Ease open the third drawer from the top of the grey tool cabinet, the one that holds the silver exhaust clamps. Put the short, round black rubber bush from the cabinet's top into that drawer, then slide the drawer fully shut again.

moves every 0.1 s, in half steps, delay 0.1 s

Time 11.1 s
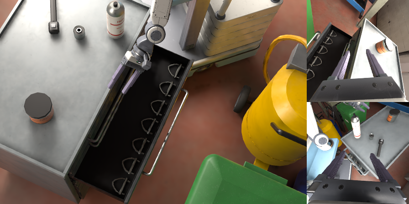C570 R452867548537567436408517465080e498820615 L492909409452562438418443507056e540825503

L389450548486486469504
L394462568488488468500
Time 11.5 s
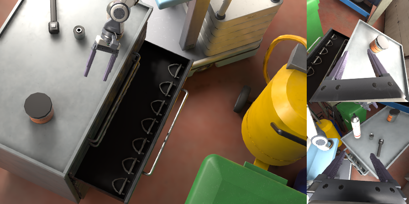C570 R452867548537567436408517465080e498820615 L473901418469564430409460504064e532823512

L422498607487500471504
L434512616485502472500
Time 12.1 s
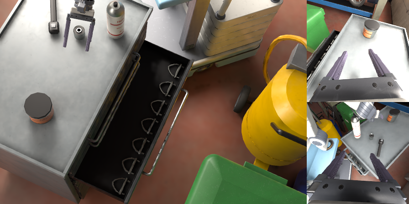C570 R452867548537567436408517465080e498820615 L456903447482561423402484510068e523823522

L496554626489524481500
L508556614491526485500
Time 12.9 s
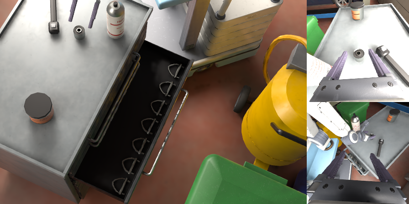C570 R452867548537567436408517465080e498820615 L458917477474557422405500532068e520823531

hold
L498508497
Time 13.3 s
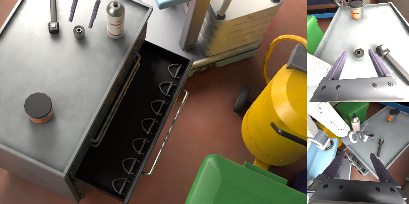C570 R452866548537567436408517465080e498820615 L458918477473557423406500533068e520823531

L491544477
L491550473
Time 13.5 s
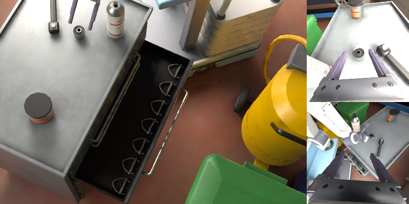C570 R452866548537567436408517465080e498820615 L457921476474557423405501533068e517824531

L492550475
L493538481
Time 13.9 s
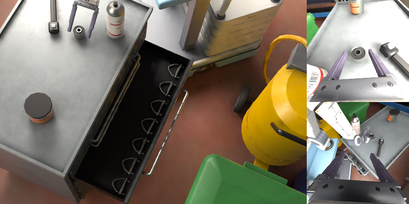C570 R452867548537567436408517465080e498820615 L456929472474557423405501533068e509828528

hold
L498506497
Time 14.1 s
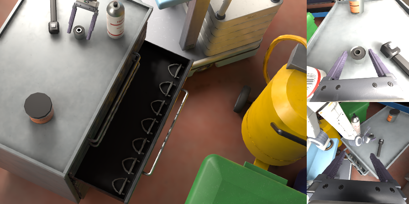C570 R452867548537567436408517465080e498820615 L456930471474557423405501533068e507829527

hold
hold
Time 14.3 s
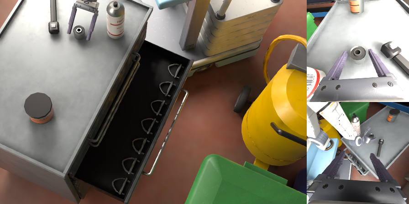C570 R452866548537567436408517465080e498820615 L456931471474557423405500533068e507829527

L500500500500500500460
L500500500500500500460
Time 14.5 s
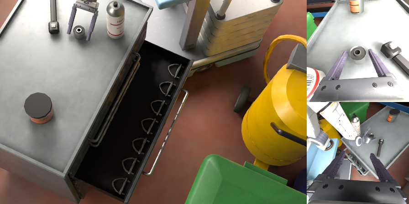C570 R452867548537567436408517465080e498820615 L456931471474557423405500533068e507829527

L500500500500500500460
L500500500500500500490
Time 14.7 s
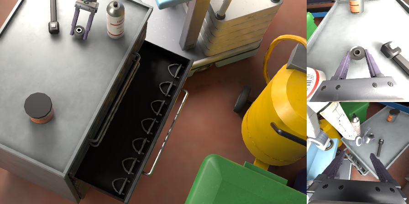C570 R452867548537567436408517465080e498820615 L456931471474557423405500533042e507829527

L500498500500500500490
L500496500500500500490
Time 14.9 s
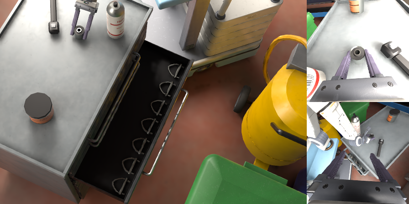C570 R452867548537567436408517465080e498820615 L456931471474557423405500533041e507829527

L500492500500500500490
L499480498
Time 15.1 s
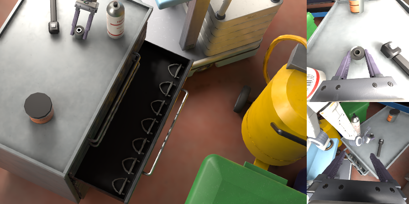C570 R452867548537567436408517465080e498820615 L456930471474558423405501533040e507829527

L499468494498498501500
L496448481498496501500
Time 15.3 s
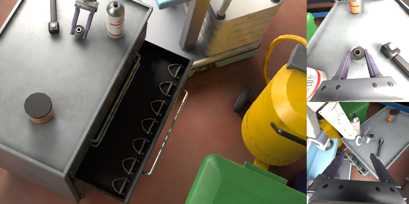C570 R452867548537567436408517465080e498820615 L455929471474557423405501533040e508829527

L495432468497494499500
L495422452497490499500
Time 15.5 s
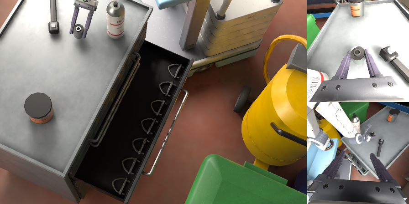C570 R452867548537567436408517465080e498820615 L455925469474557422405500531040e510827527

L494424443497490499500
L495440449498490501500
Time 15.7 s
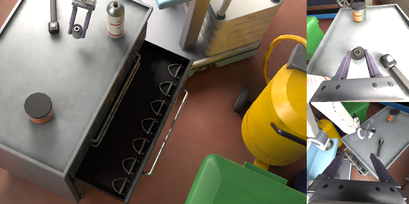C570 R452866548537567436408517465080e498820615 L455918465477557421404501529040e514826527

L497460460
L500478477498496501500
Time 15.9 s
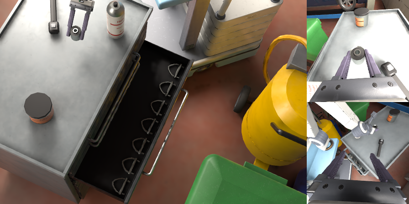C570 R452867548537567436408517465080e498820615 L454913461479556420403501526040e517825526

hold
hold
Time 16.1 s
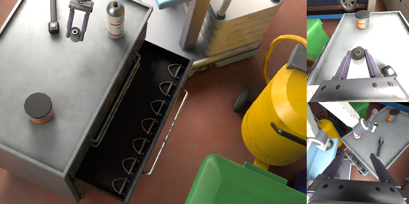C570 R452867548537567436408517465080e498820615 L454911459480556420403501525040e517824525

hold
hold
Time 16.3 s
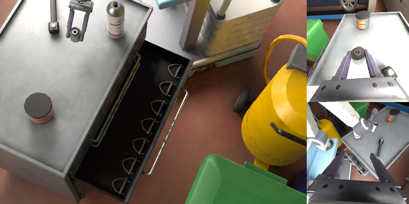C570 R452867548537567436408517465080e498820615 L454911458480556419403501525040e517824525

L499494491500498500500
L503488477501496497500
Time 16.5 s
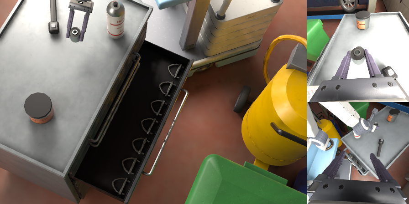C570 R452867548537567436408517465080e498820615 L454911458480556419403501525040e517824525

L505474450502494496500
L510466427504492495500
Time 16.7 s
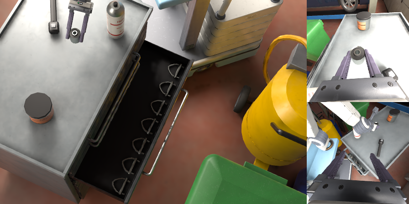C570 R452867548537567436408517465080e498820615 L454910456481556419403501524040e517824525

L518456401504494495500
L527456386507500496500
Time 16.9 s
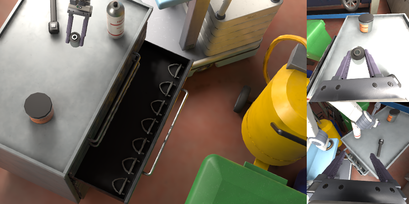C570 R452867548537567436408517465080e498820615 L455907450484557420402503521040e518824523

L535460376507508496500
L541466373508516498500
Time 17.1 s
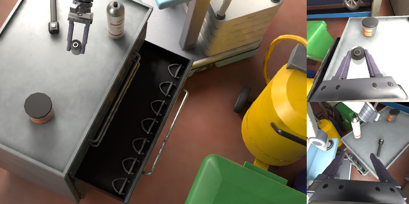C570 R452867548537567436408517465080e498820615 L457903440485559421402503521040e520824520

L549478375507524500500
L555492378505532501500
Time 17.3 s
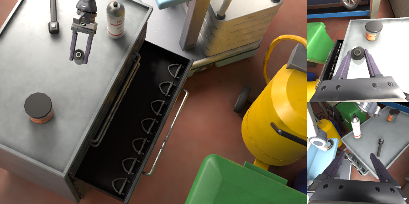C570 R452867548537567436408517465080e498820615 L461901429481562423404504526040e522824517

L563510383504536502500
L567526390500536504500
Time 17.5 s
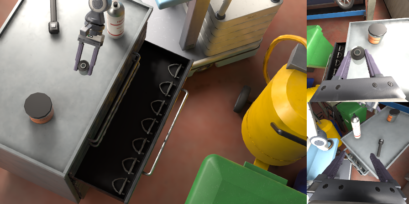C570 R452866548537567436408517465080e498820615 L466900418474563427406502535040e525824513

L566538407500530504500
L561544424498524504500
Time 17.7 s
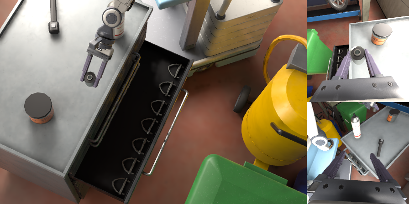C570 R452867548537567436408517465080e498820615 L471903409466563430411501545040e528825507

L558548433498518504500
L564560431498514504500
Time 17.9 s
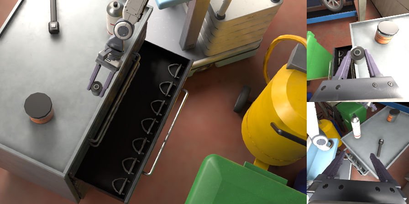C570 R452867548537567436408517465080e498820615 L477907403460563433414500551040e530827502

L569576428496514505500
L574590432498514504500
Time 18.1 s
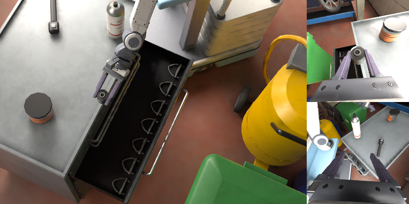C570 R452867548537567436408517465080e498820615 L482912397457562434416499555040e531829496

L573600440498514504500
L569606452497512502500
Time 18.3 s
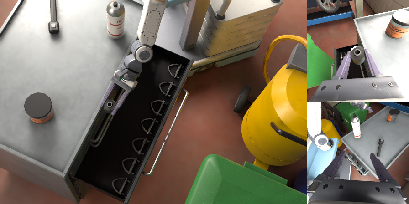C570 R452867548537567436408517465080e498820615 L488920391453561436419499558040e533834488

L564614464497514502500
L556622476498516501500
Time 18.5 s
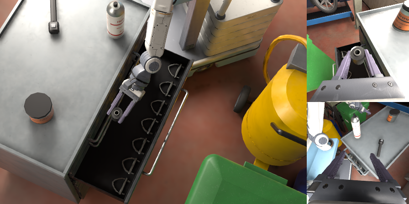C570 R452866548537567436408517465080e498820615 L494929387450560437421499561040e536839481

L549628489498518501500
L536634502497520499500
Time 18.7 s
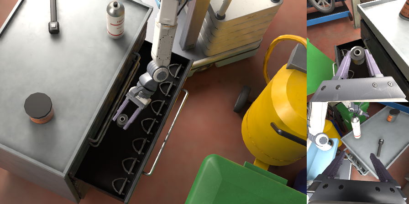C570 R452866548537567436408517465080e498820615 L499940385447559439424499565040e538845474

L525636511497520499500
L513638518498522501500
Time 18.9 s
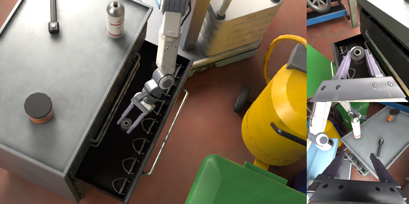C570 R452866548537567436408517465080e498820615 L502951385444559442428499570040e541853467

L502638522498520501500
L490634522498520501500
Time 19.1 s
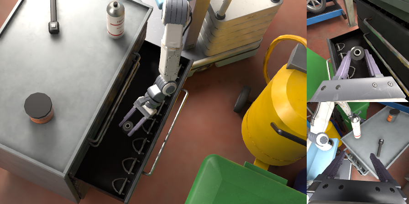C570 R452866548537567436408517465080e498820615 L503963386440558446433500574040e543862462

L483628517498516501500
L479612512498512501500
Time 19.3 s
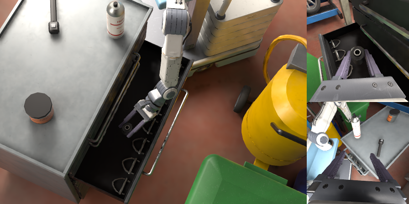C570 R452867548537567436408517465080e498820615 L502975388437558449437500578040e544871457

L478594506498508501500
L479570503
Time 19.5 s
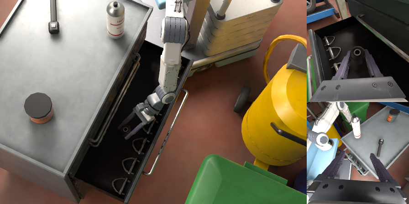C570 R452867548537567436408517465080e498820615 L500984389435558451440500580040e544880454

L484552500500502500500
L487536498
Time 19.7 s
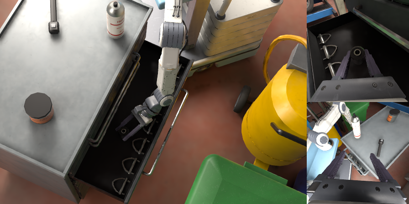C570 R452867548537567436408517465080e498820615 L498990389434557452441500581040e543887453

L492524498
L495514499
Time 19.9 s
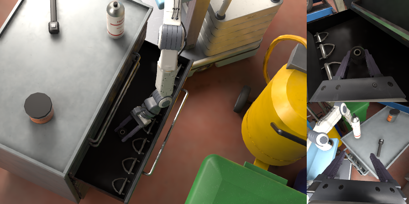C570 R452867548537567436408517465080e498820615 L497993389434557452441500581040e542891453

L497508499
hold
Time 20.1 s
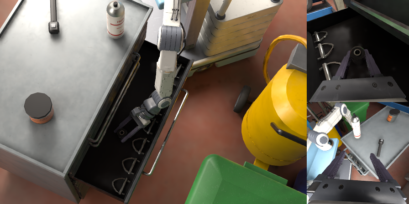C570 R452867548537567436408517465080e498820615 L497995389434557452441500581040e542892452

L500502500500502500520
hold
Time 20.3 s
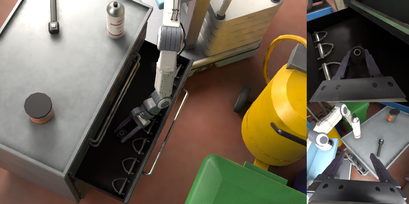C570 R452866548537567436408517465080e498820615 L497995389434557452441500581040e541893452

hold
hold
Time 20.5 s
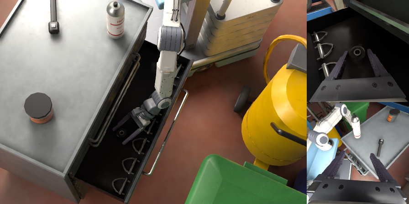C570 R452867548537567436408517465080e498820615 L497995389433557452442500581060e542893452

L500498500
L501494502
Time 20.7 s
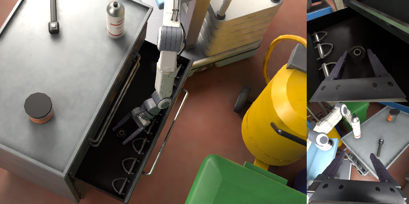C570 R452867548537567436408517465080e498820615 L497995389433557452442500581060e542893452

L505488504
L510474508
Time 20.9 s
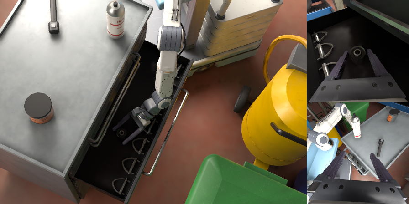C570 R452867548537567436408517465080e498820615 L497995389433557452442500581060e542893452

L516456511
L525430518
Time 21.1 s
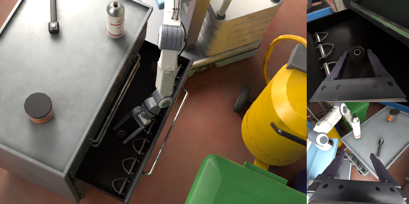C570 R452867548537567436408517465080e498820615 L498993390433557452442500581060e542891452

L533412524
L540402527
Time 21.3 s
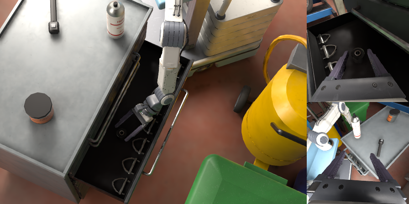C570 R452867548537567436408517465080e498820615 L500987391434557452442500581060e543886453

L537408527500500500500
L528428520
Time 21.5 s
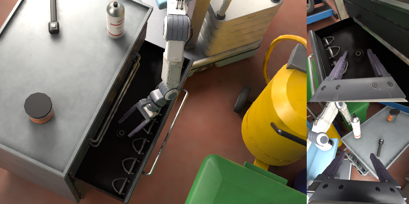C570 R452867548537567436408517465080e498820615 L503978394434557452442500581060e546877455

L518452515
hold
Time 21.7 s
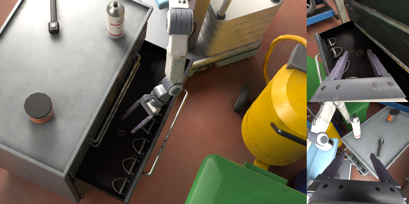C570 R452867548537567436408517465080e498820615 L506972395434557452441500581060e548870457

L504490502
hold
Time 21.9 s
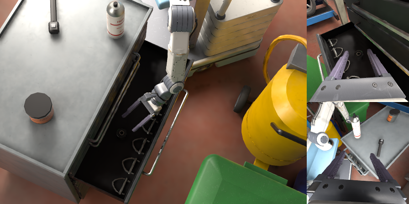C570 R452867548537567436408517465080e498820615 L506970396434557452441500581060e548868459

hold
L508496502504498502500
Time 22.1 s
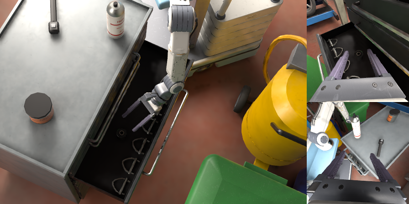C570 R452867548537567436408517465080e498820615 L506970396434557452441500581060e548867459

L521490504508498505496
L545480508515496510500
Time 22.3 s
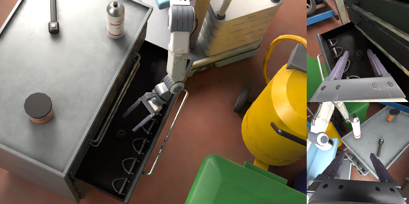C570 R452867548537567436408517465080e498820615 L507970396433557452441499581060e549867459

L567472514523492514490
L587466518530490519500
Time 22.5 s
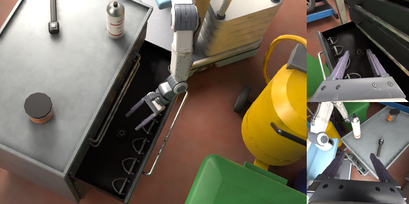C570 R452867548537567436408517465080e498820615 L511968397432558454440494580050e551866459

L601466521535488523495
L608470521538488524500
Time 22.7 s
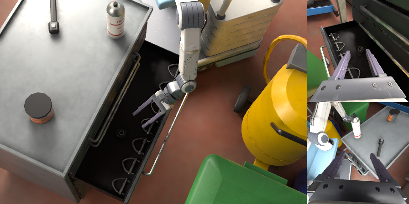C570 R452867548537567436408517465080e498820615 L518965398431558457438483577045e556864461

L613474521539488526495
L615486520539488526500
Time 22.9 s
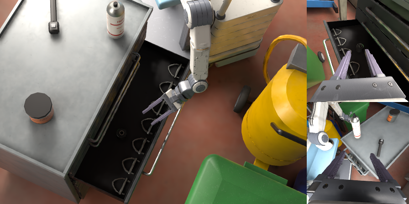C570 R452867548537567436408517465080e498820615 L528963400428557461437470572040e563864462

L616498519540488527494
L615516517540488527500
